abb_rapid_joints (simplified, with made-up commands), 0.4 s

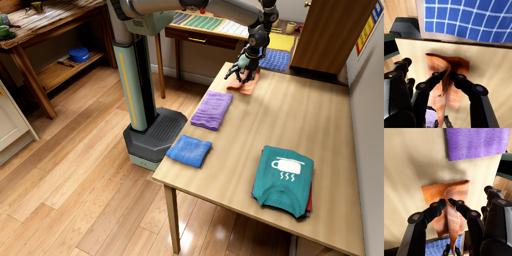R joints 109 15 -128 79 -57 35 -23, 584 -95 870, -16 14 -98, -99 2 16, 0, tips 0 -12 145, 23 78 145, 0 6 148, -23 77 145. L joints 106 19 -124 76 -64 33 -33, 592 129 872, -15 -12 -98, 99 -3 -15, 0, tips 0 12 145, 23 -78 145, 0 -6 148, -23 -77 145. Torso joints 677. Base. Camera 731 -1112 1508, -27 66 -70, 92 38 1
T_ROB_R: MoveAbsJ [108.6,15.2,-127.5,78.5,-57.1,35.2,-22.6], v10, fine, tool0;
T_ROB_R: g_MoveTo 0.1;
T_ROB_R: Set_thumb [0.0,-11.8,145.2];
T_ROB_R: Set_index [23.0,77.6,145.2];
T_ROB_R: Set_middle [0.0,6.0,147.8];
T_ROB_R: Set_ring [-23.0,77.3,145.0];
T_ROB_L: MoveAbsJ [106.4,18.7,-123.7,76.2,-64.1,32.5,-32.8], v10, fine, tool0;
T_ROB_L: g_MoveTo 0.1;
T_ROB_L: Set_thumb [0.0,11.9,145.4];
T_ROB_L: Set_index [23.0,-77.6,144.8];
T_ROB_L: Set_middle [0.0,-5.8,148.1];
T_ROB_L: Set_ring [-23.0,-77.3,145.4];
Set_torso [677.1];
Set_base [0.0,0.0,0.0];

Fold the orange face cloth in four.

T_ROB_R: MoveAbsJ [102.1,9.8,-129.0,63.3,-59.8,42.3,-30.1], v200, fine, tool0;
T_ROB_R: g_MoveTo 0.0;
T_ROB_R: Set_thumb [0.0,13.0,132.0];
T_ROB_R: Set_index [23.0,78.1,144.9];
T_ROB_R: Set_middle [0.0,-31.0,123.0];
T_ROB_R: Set_ring [-23.0,77.1,145.1];
T_ROB_L: MoveAbsJ [101.4,10.8,-129.2,59.8,-64.2,42.3,-40.6], v200, fine, tool0;
T_ROB_L: g_MoveTo 0.0;
T_ROB_L: Set_thumb [0.0,-12.8,132.4];
T_ROB_L: Set_index [23.0,-77.6,144.7];
T_ROB_L: Set_middle [0.0,32.4,122.3];
T_ROB_L: Set_ring [-23.0,-77.2,145.5];
Set_base [0.1,-0.1,0.0];
